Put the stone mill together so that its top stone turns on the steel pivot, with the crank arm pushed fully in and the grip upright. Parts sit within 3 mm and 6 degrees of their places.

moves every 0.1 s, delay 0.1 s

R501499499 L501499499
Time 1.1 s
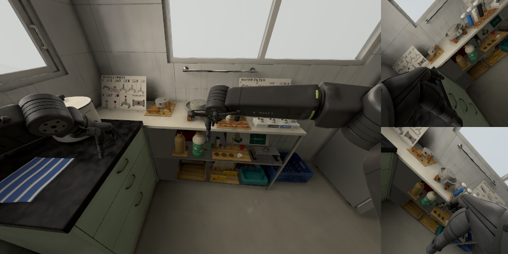C535 R518582356500600500510500600080t513490603i518589604m503590605r489590602l476588586e580529292 L429580334500600500490500400081t513510603i518411604m503410605r489410602l476412586e373549258

B502500500
B506500501
B511501502
B517501503
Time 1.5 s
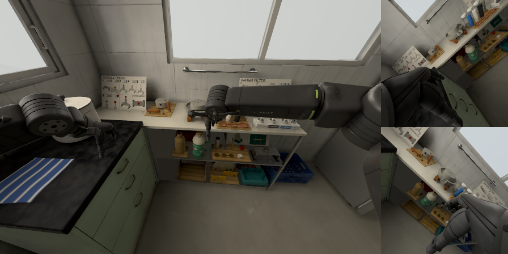C535 R518582356500600500510500600080t513490603i518589604m503590605r489590602l476588586e580529292 L429580335500600500490500400081t513510603i518411604m503410605r489410602l476412586e373549259

B523501503
B529501504
B534502505
B538502506
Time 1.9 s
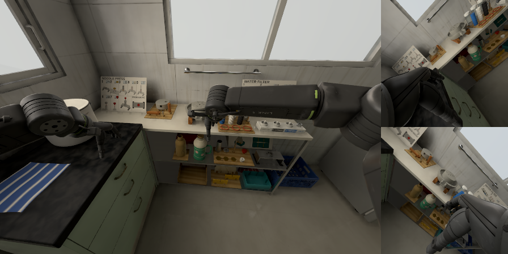C535 R518582357500600500510500600080t513490603i518589604m503590605r489590602l476588586e580529291 L429580335500600500490500400081t513510603i518411604m503410605r489410602l476412586e373549258

B542503507
B547503508
B551503508
B554503508
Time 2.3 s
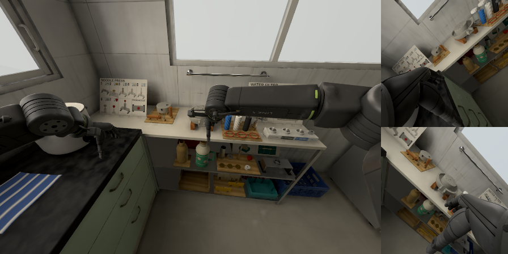C535 R518582356500600500510500600080t513490603i518589604m503590605r489590602l476588586e580529290 L429580335500600500490500400081t513510603i518411604m503410605r489410602l476412586e373549257

B557503508
B560503509
B561503510
B562504510
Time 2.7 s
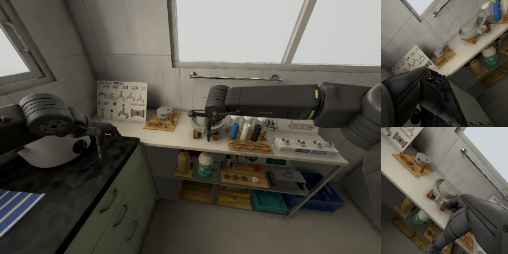C535 R518582356500600500510500600080t513490603i518589604m503590605r489590602l476588586e580529289 L429580335500600500490500400081t513510603i518411604m503410605r489410602l476412586e373549256

B563504510
B563504510
B563503510
B562503509
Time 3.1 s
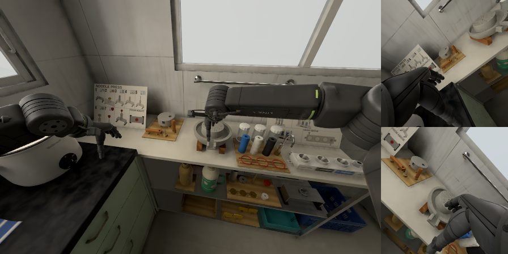C535 R518582356500600500510500600080t513490603i518589604m503590605r489590602l476588586e580529288 L429580334500600500490500400081t513510603i518411604m503410605r489410602l476412586e373549255

B560503509
B558504509
B556504509
B553503508
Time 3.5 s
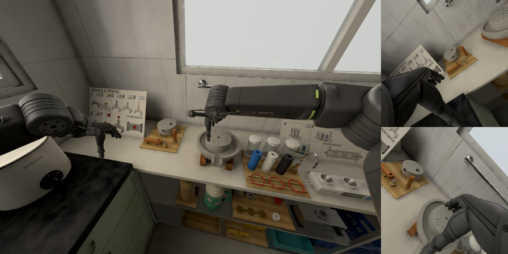C535 R518582356500600500510500600080t513490603i518589604m503590605r489590602l476588586e580528289 L429580334500600500490500400081t513510603i518411604m503410605r489410602l476412586e373549256

B550503508
B546503507
B541502506
B536501506
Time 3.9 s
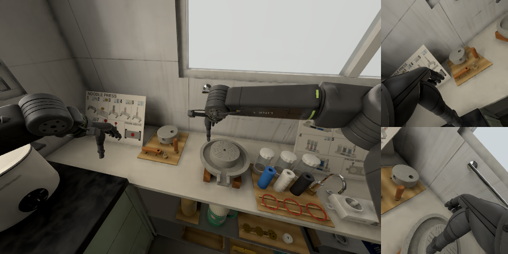C535 R518582356500600500510500600080t513490603i518589604m503590605r489590602l476588586e580528289 L429580334500600500490500400081t513510603i518411604m503410605r489410602l476412586e373549256

B532502505
B527502504
B521501503
B515500502
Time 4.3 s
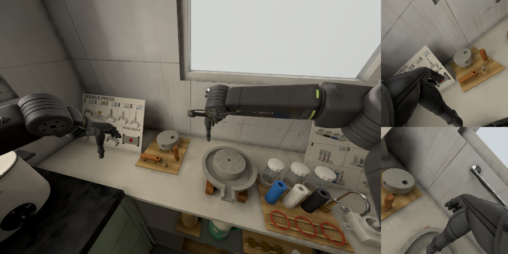C535 R518582356500600500510500600080t513490603i518589604m503590605r489590602l476588586e580528290 L429580334500600500490500400081t513510603i518411604m503410605r489410602l476412586e373549257

B509500501
hold
hold
hold
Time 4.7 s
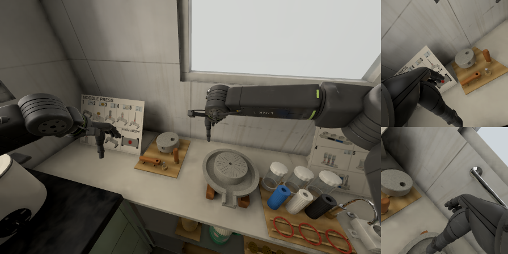C535 R518582356500600500510500600080t513490603i518589604m503590605r489590602l476588586e580528292 L429580334500600500490500400081t513510603i518411604m503410605r489410602l476412586e373549258

hold
hold
hold
hold
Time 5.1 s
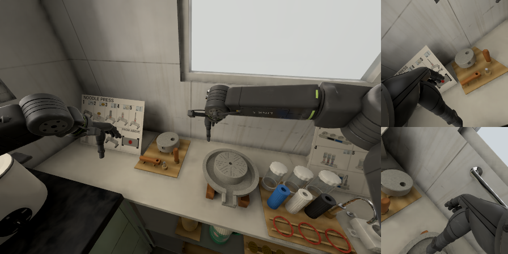C535 R518582356500600500510500600080t513490603i518589604m503590605r489590602l476588586e580529292 L429580334500600500490500400081t513510603i518411604m503410605r489410602l476412586e373549258

hold
R513496490499505506500 L510505503500502500500t500495501i500505501m500506500r500506500l500504502
R525492481498510511500 L519511507500504500500t500489501i500511501m500511500r500511500l500508504
R535489474496514515500e539493474 L527515510500505500500t500489501i500513501m500512500r500512500l500508504
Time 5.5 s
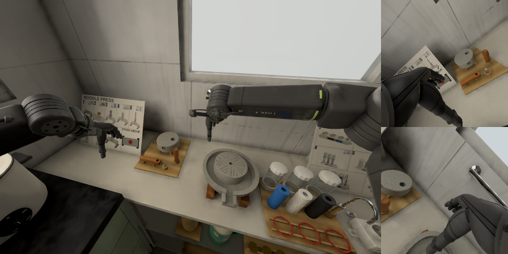C535 R520582355497600499513501599080t513490603i518589604m503590605r489590602l476588586e582529292 L431581335500600500489500401080t513507604i518415605m503414605r490414602l476415587e374549259

R538489472496515516500e540492470 L529515510500506500500t500488500i500511500m500512500r500512500l500506503
R537488471496516517500e540496468 L528515511501506500500t500489500i500511500m500512500r500512500l501508502e511491524
R536488471496516517500e541504467 L527516511501506500500t500489500i500510500m500512500r500512500l501511502e512492525
R536489471495515517500e541509465 L527516511501506500500t500488500i500511500m500512500r500512500l500511501
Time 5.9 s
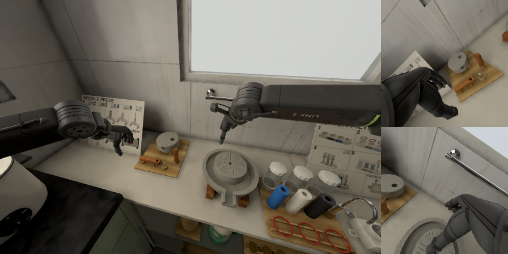C535 R531578345477597498530509595080t513490603i518589604m503590605r489590602l476588586e596527282 L439587339500600500483500402049t513492605i518431606m503430605r490430602l477426592e377544266

R537489472495515516500 L527516511500505500500t500490500i500505500m500505500r500505500l500511500
R537489472495515516500 L527516511500505500500t500497500i500506500m500505500r500505500l500503500
R536489471495515516500 L527516511500505499500t500497500l500503500
R536489471495515517500 L527516511501506499500t500492498i500507499m500503499l500502500
